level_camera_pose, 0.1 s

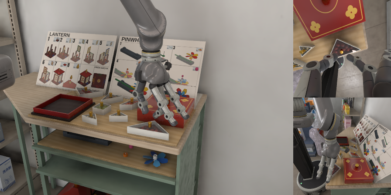R 14 382 830, 0 100 0, 72 0 -69, 26, tips 0 -25 176, 30 122 159, 0 23 178, -30 122 159. Camera 480, 0 37 93, 100 0 0
R503595457500600500572500431026t500500500i500500500m500500500r500500500

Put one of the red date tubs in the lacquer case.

R503597457500600500572500431026i500504496m500499500r500504496
